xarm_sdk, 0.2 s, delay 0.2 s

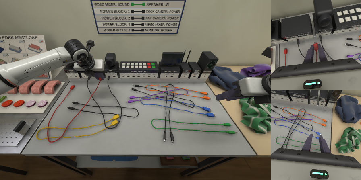R 450 -360 169, 50 -1 -87, -1 -100 0, 30. L 650 221 107, 50 0 -87, -1 -100 0, 19. Base. Head 1 45. Camera 151 2 504, 71 1 -71, 2 -100 0
right.set_servo_cartesian([450.4, -359.7, 169.2, 179.8, -29.9, -0.3])
right.set_gripper_position(201)
left.set_servo_cartesian([650.2, 220.8, 107.1, -179.8, -30.1, -0.4])
left.set_gripper_position(125)
base.move(0.0, 0.0, 0.0)
head.move(1.2, 44.9)

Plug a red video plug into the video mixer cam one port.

right.set_servo_cartesian([450.5, -359.6, 169.3, 180.0, -29.9, -0.3])
left.set_servo_cartesian([654.3, 114.2, 106.1, -179.9, -30.1, 0.1])
left.set_gripper_position(0)
